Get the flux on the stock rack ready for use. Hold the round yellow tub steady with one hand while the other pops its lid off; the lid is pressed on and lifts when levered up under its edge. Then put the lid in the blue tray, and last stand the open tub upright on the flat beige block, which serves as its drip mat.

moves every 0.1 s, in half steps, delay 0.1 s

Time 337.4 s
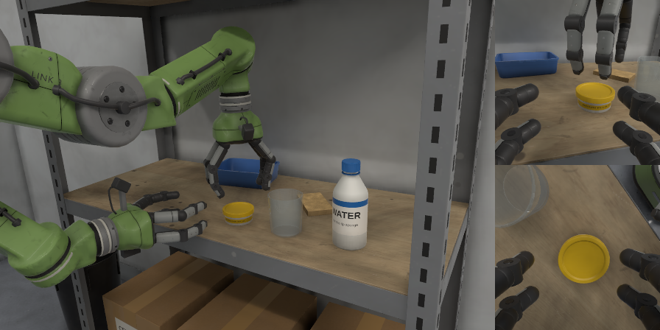C516 R494565438500600500405500470075t518454647i518546647m482546647r482454647e452515374 L467573426573504568568500427069t518543647i518457647m482457647r482543647e360527400

Re501490498 Le509490497
hold
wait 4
L498498499
R499498497
L498498499
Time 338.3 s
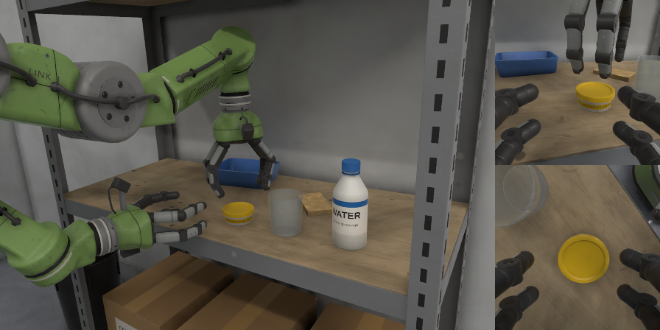C516 R494565437500600500405500470075t518454647i518546647m482546647r482454647e452514373 L467573426573505568568500427069t518543647i518457647m482457647r482543647e360526400

R498498499
hold
R496504501
R491520503500498500500
R486534506500496500500
R488542505
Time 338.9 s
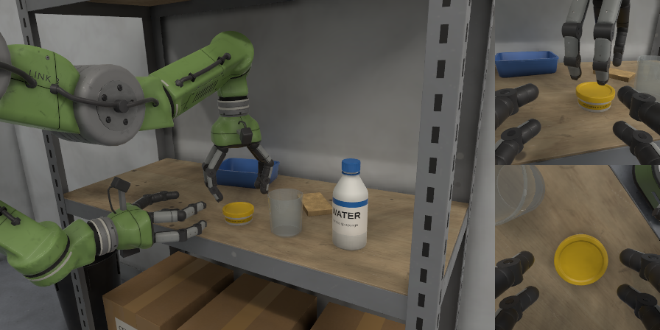C516 R492570438500600500405500469075t518454647i518546647m482546647r482454647e451516373 L467573426573505568568500427069t518543647i518457647m482457647r482543647e360526400

R496542501t500504500i500496500m500496500r500504500
R498534499500500500500t500507500i500490500m500490500r500510500
R498522499t500501500i500499500m500499500r500501500
R498510499t500501500i500501500m500501500r500499500
Rt500499500i500502500m500502500r500498500
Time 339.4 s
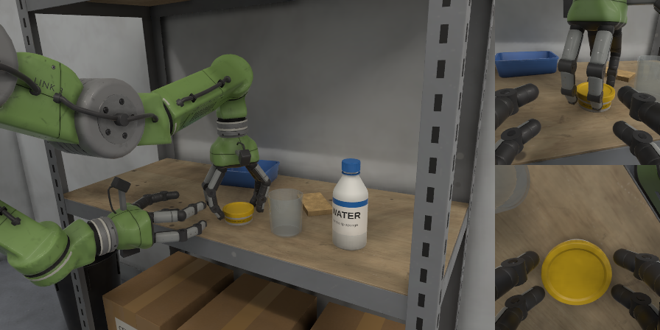C516 R491578439500600500405500469068t518458647i518542647m482542647r482458647e451519373 L467573426573505568568500427069t518543647i518457647m482457647r482543647e360526400

hold
Rt500504500i500495500m500495500r500505500
Rt500510500i500490500m500490500r500510500
Rt500502500i500497500m500497500r500503500
Rt500511498i500484497m500484497r500516497
Rt500522494i500469491m500470491r500530491
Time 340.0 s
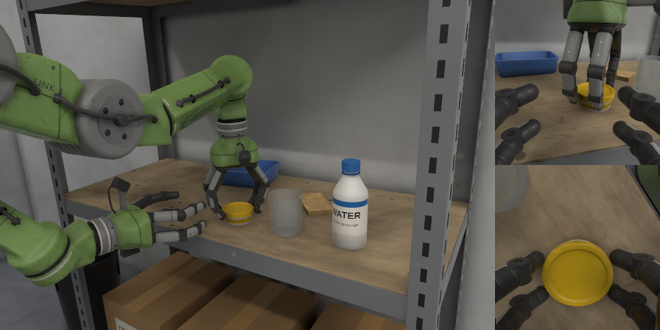C516 R491578439500600500405500469055t518464647i518535646m482534646r482466646e451519373 L467573426573505568568500427069t518543647i518457647m482457647r482543647e360526400

Rt500532489i500457483m500458483r500542483
Rt500530490m500461485
Rr500538485
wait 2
R499478497
R499460497500498500500
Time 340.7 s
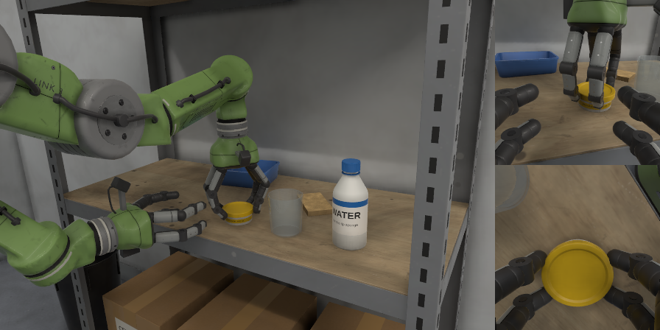C516 R491577439500600500405500469051t519466646i518534646m482531646r482469646e451518373 L467573426573505568568500427069t518543647i518457647m482457647r482543647e360526400

R494448498500488500500
R486446498500480500500
R486454498500480500500
R489468496500484500500
R492482498
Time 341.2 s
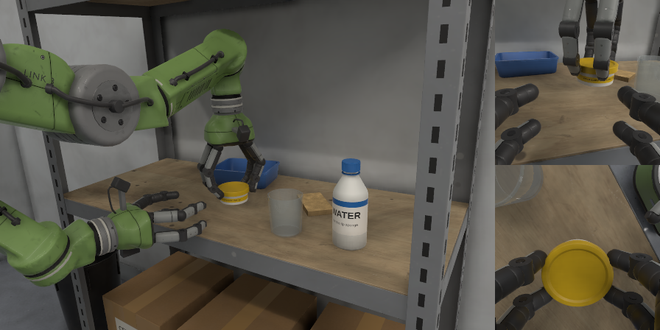C516 R489565438500600501410500456051t519466646i518534646m482531646r482469646e450513372 L467573426573505568568500427069t518543647i518457647m482457647r482543647e360526400

hold
hold
hold
L528498505502502501500
L557496512502504501500t500498500i500502500m500502500r500498500
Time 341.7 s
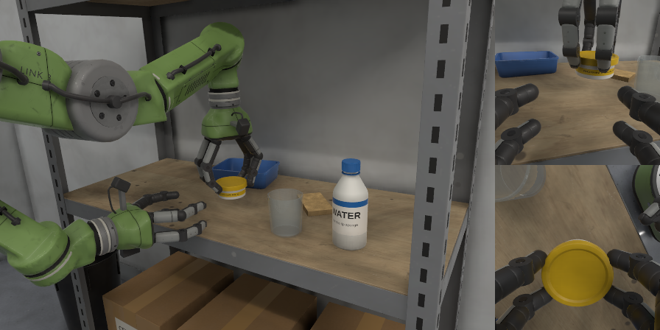C516 R488563438500600500411500455051t519466646i518534646m482531646r482469646e450513372 L469573426574504567567500426070t518543647i518457647m482457647r482543647e362526400

L572496530500504500500t500495500i500507500m500507500r500493500
L572498544t500498500i500501500m500502500r500498500
R498498499500498500500 L559496544
L541498534i500498500m500498500r500502500
L519498519t500501500
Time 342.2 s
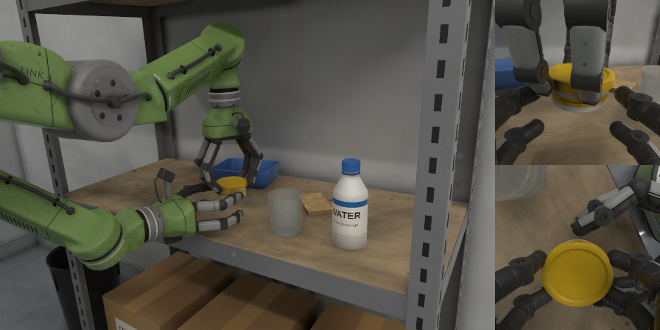C516 R489563438500600500411500454051t519466646i518534646m482531646r482469646e450513372 L487572436575504566566500425065t518540647i518459647m482460647r482540647e376527400

hold
L498498499
Lt500497500i500503500m500503500r500497500
Lt500491500i500508500m500508500r500492500
R500498500 Lt500488500i500512500m500512500r500488500
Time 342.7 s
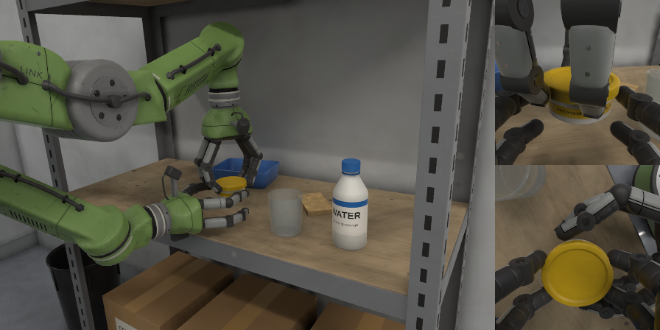C516 R488563438500600500411500454051t519466646i518534646m482531646r482469646e450513372 L487572437575504566566500425059t518537647i518462647m482462647r482538647e376527400

Lt500488500i500512500m500512500r500488500
Lt500502500i500500499m500512500r500488500
Lt500492498i500510498m500508498r500492498
Lt500476492i500532489m500526489r500474489
Lt500462485i500548478m500540477r500460477
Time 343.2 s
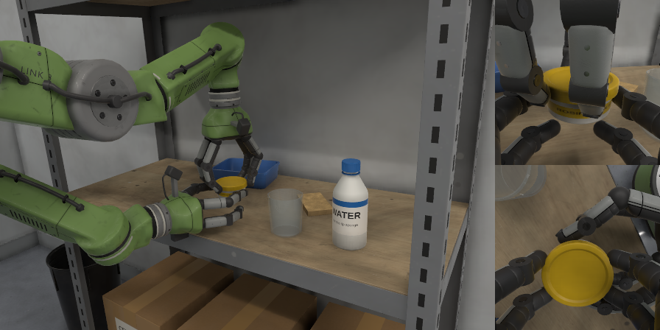C516 R488563438500600500411500454051t519467646i518534646m482531646r482469646e450513372 L487572437575505566566500425050t518534647i518467646m482483644r482517644e376527400

Lt500459482i500553472m500538476r500462476
Lt500457481i500555470m500525484r500475484
Ri501459484m501462485r501538485 Lm500525485r500475485
Ri501459484m501462485r501538485
Ri501458484m501462485r501538485
R501496498i501458484m501462485r501538485
R501490498500500500500i501459484m501462485r501538485
R500482500502500501500i501458483m501462485r501538485
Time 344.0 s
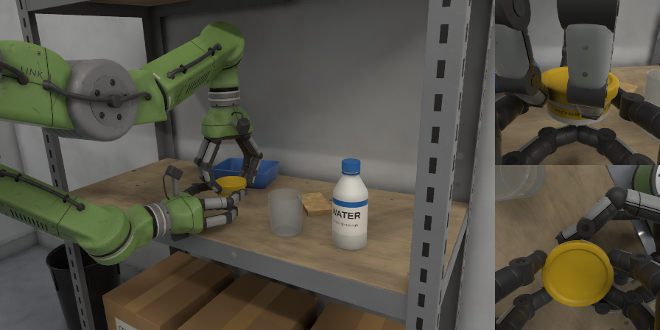C516 R488563438499600500411499454051t519467646i518534646m482531646r482469646e450513372 L488572437575504566566500425048t518532646i518468646m482495639r482505639e376527400

R500476500505500504500i502458483m502462485r502538485
R501470504507502504500i502458483m502462485r502538485
R500474525508512502500i502458483m502462485r502538485
R500484551508522501500i502458483m502462485r502538485
R501492568509528499500i502458483m502462485r502538485
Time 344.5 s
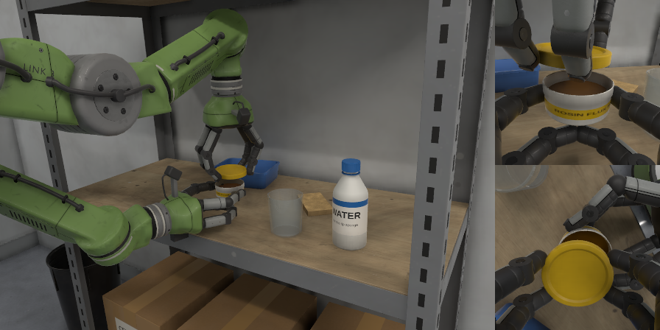C516 R489557444497600507408500462051t519467646i518534646m482531646r482469646e452512375 L487572437575504566566500425048t518532646i518468646m482495639r482505639e376527400

R503500577507532498500i502458483m502462485r502538485
R503506581508532496500i502458483m502462485r502538485
R503506581509532497500i502458483m502462485r502538485
R505508582509534497500i502458483m502462485r502538485
R509508583510534495500i502458483m502462485r502538485
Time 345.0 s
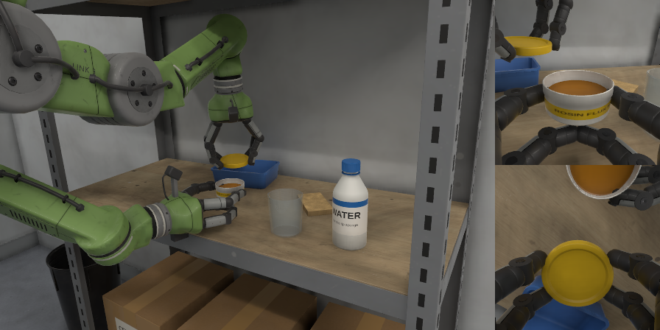C516 R491559466503599513400504492051t519467646i518534646m482531646r482469646e456511390 L487572437575505566566500425048t518532646i518468646m482495639r482505639e376527400

R510510585510532495500i502458483m502462485r502538485
R510510587509532497500i502458483m502462485r502538485
R510510585509534497500i502458483m502462485r502538485
R511510583510532495500i502458483m502462485r502538485
R510510575509528497500i502458483m502462485r502538485
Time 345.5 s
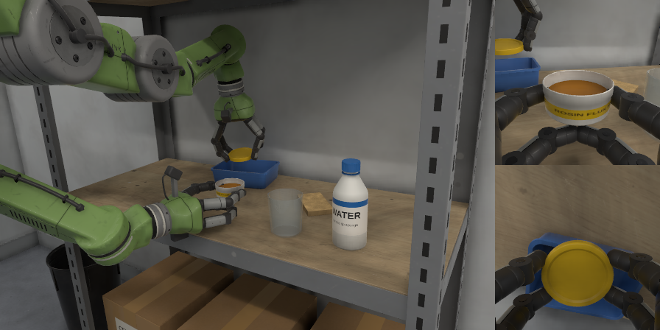C516 R495562490511598517403506523051t519467646i518534646m482531646r482469646e459504407 L487572437575505566566500425048t518532646i518468646m482495639r482505639e376527400

R508508559509522497500i502458483m502462485r502538485
R505504531507514498500i502458483m502462485r502538485
R499500508t499529491i502458483m502462485r502538485
Ri502458483m502462485r502538485
Ri502458483m502462485r502538485
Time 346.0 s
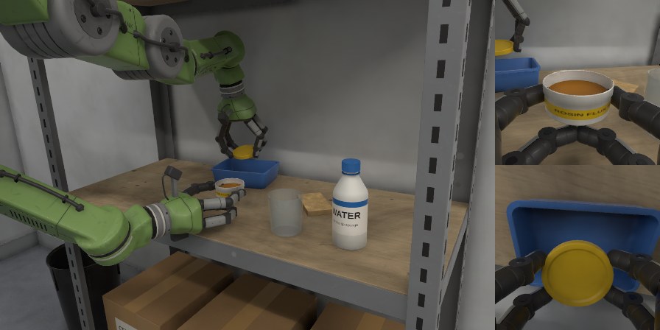C516 R496563498514597520406506534051t519466646i518534646m482531646r482469646e460499413 L487572437575504566566500425048t518532646i518468646m482495639r482505639e376527400

Ri502458483m502462485r502538485
Ri502458483m502462485r502538485
R499510497500502500500i502458483m502462485r502538485
R495530496500506500500i502458483m502462485r502538485
R493546496500508500500i502458483m502462485r502538485
R495556496i502458483m503462485r503538485
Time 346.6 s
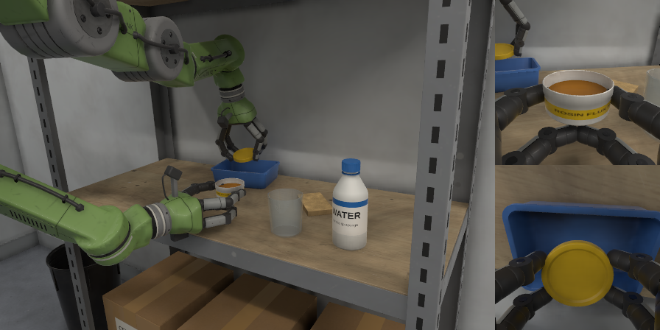C516 R495568498514597519407506537051t519466646i518534646m482531646r482469646e459500414 L487572437575504566566500425048t518532646i518468646m482495639r482505639e376527400

R496552499i503458483m503462485r503538485
R498540499i503458483m503462485r503538485
R499524497t499515497i501477495m501480495r501520495
R499508497t500499500i500499500m500499500r500501500
Ri500501500m500501500r500499500
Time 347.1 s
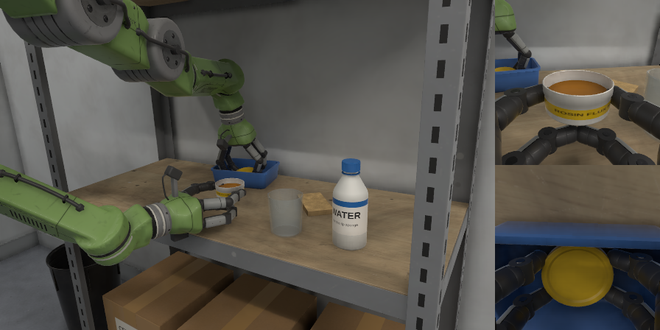C516 R495579498514597519408506538052t519466646i518534646m482532646r482468646e460499415 L487572437575504566566500425048t518532646i518468646m482495639r482505639e376527400

Rt500499500i500502500m500501500
Rt500499500i500502500m500501500r500499500
Rt500498500i500503501m500502500r500499500
Rm500502500
Ri500504501
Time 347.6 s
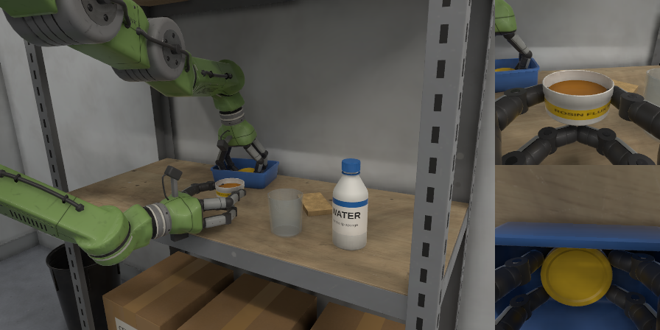C516 R495579498514597519408506538057t519462646i518536646m482534646r482465646e460499415 L487572437575504566566500425048t518532646i518468646m482495639r482505639e376527400

Rt500501500
hold
Ri500504501
hold
Ri500505501
R497488497i500505500
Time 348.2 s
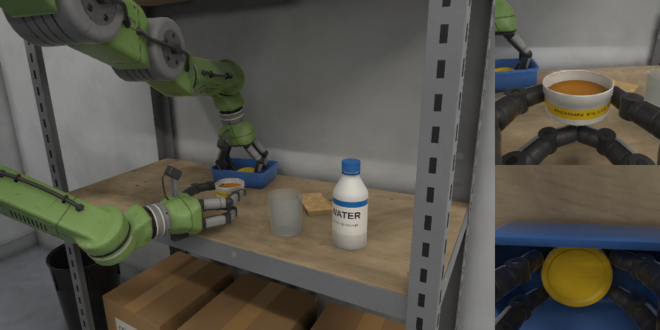C516 R495578498514597519408506538058t519463646i518537646m482535646r482465646e460499415 L487572437575504566566500425048t518532646i518468646m482495639r482505639e376527400

R497464497
R498438493498496499500i500500499m500502500r500498500
R495424482492488498500i500498500
R492432466485476493500t499499500i500497500
R487454448476462490500
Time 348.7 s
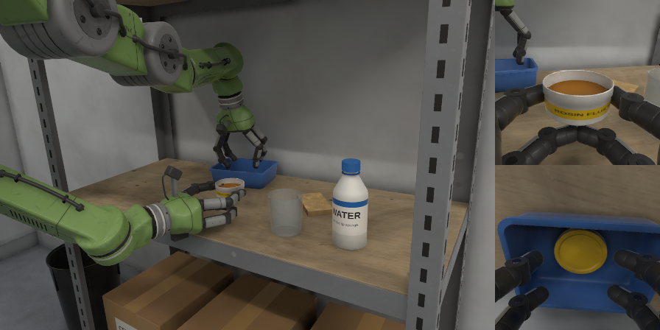C516 R494565495514598517405508531061t519463646i518539646m482537646r482463646e458501412 L487572437575504566566500425048t518532646i518468646m482495639r482505639e376527400

R485472436470454490500t500496500i500503500m500505500r500495500
R484480432468452490500
R485484430466452487500t500496500i500504500m500505500r500495500
R485486430466452487500
R482488431466452489500
